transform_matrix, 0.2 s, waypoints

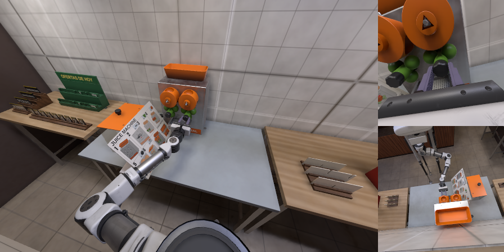R 864 197 227, 100 -2 0, -2 -100 -6, 35. Base. Camera 252 21 714, 74 19 -65, 24 -97 0
matrix: 0.002 -0.017 1.000 0.864 -0.063 -0.998 -0.017 0.197 0.998 -0.063 -0.003 0.227; gripper: 0.035
base: 0.000 0.000 0.000

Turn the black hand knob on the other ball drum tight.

matrix: -0.005 -0.015 1.000 0.864 -0.539 -0.842 -0.015 0.197 0.842 -0.539 -0.004 0.228; gripper: 0.026
base: 0.001 0.000 0.000
